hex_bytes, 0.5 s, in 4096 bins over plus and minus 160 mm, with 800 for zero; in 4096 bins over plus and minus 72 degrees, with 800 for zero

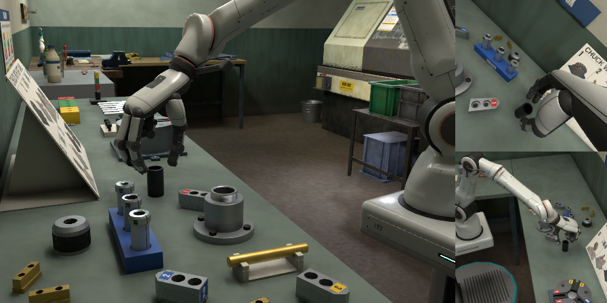R -149 286 929, 0 100 1, -83 1 -55, 52, tips 22 29 176, 33 103 178, 9 103 177, -14 57 94, -30 56 85. Camera 364, 0 27 96, 100 -1 0

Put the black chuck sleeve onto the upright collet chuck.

8007FD8AE8008008009CF7FF80F8008017EE7FD8007F2800800800800800800800
